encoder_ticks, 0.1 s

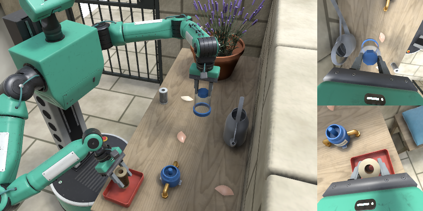R joints 35 47 -46 129 -146 91 53, 537 -221 79, 54 4 -84, 8 -100 1, 45. L joints 96 33 -80 83 92 -104 153, 664 188 279, 1 1 -100, -98 -21 -1, 44. Torso joints 546. Camera 1003 -616 974, -43 61 -66, 84 54 -5
2449,2586,1525,3517,383,3078,2654,45,3135,2424,1138,2990,3098,870,3784,44,546

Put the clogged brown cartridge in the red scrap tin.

2423,2586,1511,3502,352,3045,2654,36,3135,2424,1138,2991,3098,870,3784,35,546
